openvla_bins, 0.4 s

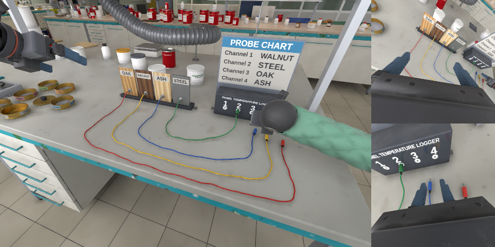R 299 1 681, 24 10 97, 95 19 -26, 33. L -339 -165 497, 24 1 97, 97 -10 -23, 110. Camera 1376, 0 -81 -59

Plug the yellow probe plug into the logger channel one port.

142 140 116 127 127 128 77 128 128 128 128 128 128 255
